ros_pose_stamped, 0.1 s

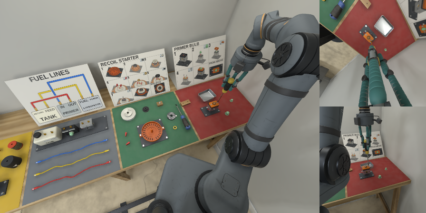R 569 0 248, 0 -1 -100, 78 62 -1, 32. Camera 6 191 772, 51 18 -84, 33 -94 0
pose: {position: {x: 0.5689, y: 0.0003, z: 0.2480}, orientation: {x: 0.435, y: 0.901, z: -0.005, w: 0.002}}
gripper: {position: 0.0319}

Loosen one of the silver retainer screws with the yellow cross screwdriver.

pose: {position: {x: 0.5689, y: 0.0002, z: 0.2580}, orientation: {x: 0.570, y: 0.821, z: -0.005, w: 0.001}}
gripper: {position: 0.0153}
